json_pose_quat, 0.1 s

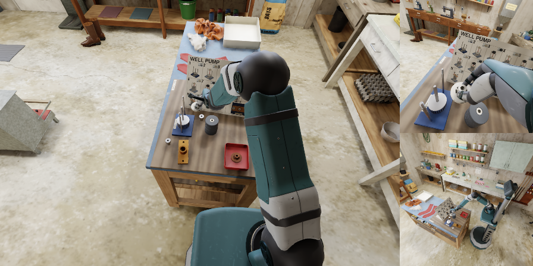R 652 254 216, 10 46 -88, 98 -21 0, 6, tips 16 31 124, 16 59 125, 7 45 62. Base. Head 6 56. Camera 11 180 925, 56 6 -83, 10 -100 0
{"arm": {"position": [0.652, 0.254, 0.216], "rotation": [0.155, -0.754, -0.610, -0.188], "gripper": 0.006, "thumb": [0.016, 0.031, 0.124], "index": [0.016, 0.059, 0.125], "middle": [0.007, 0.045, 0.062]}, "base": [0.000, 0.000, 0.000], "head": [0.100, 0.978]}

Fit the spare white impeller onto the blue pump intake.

{"arm": {"position": [0.659, 0.304, 0.232], "rotation": [0.158, -0.734, -0.633, -0.187], "gripper": 0.000, "thumb": [0.016, 0.043, 0.120], "index": [0.017, 0.048, 0.121]}, "head": [0.099, 0.977]}
